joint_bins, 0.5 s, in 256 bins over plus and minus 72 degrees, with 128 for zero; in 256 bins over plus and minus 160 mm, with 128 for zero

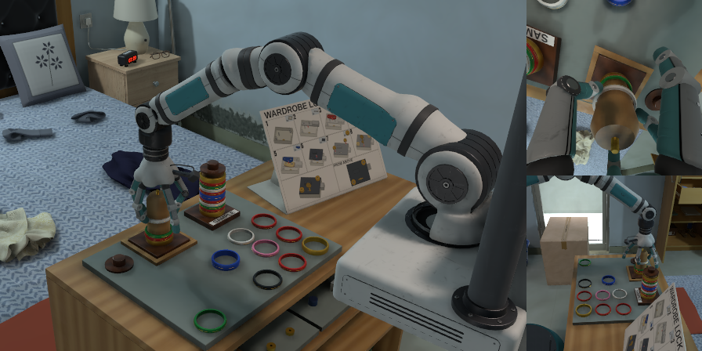R joints 0 66 60 0 55 -52, 752 3 115, 0 0 -100, 62 79 0, 65, tips 0 -40 146, 89 -29 145, 24 34 147, -24 32 146, -89 -29 145. Torso joints 771. Base. Camera -166 942 908, 49 -74 -47, -82 -57 5

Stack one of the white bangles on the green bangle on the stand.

128 133 126 128 126 128 82 128 127 128 128 128 128 128 129 128 128 128 128 128 128 128 128 128 128 128
